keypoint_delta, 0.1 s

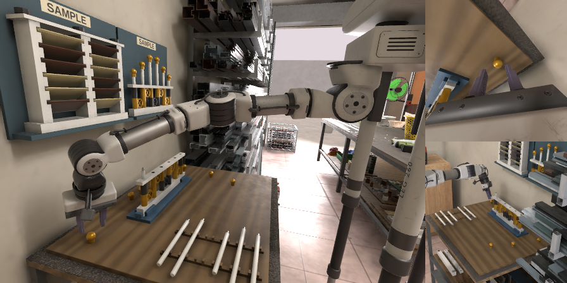R -312 369 509, -19 95 26, -79 1 -61, 40. Base. Camera 447, 1 24 97, 100 -4 0

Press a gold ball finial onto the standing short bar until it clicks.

R498502499498501499499500497 B500500500
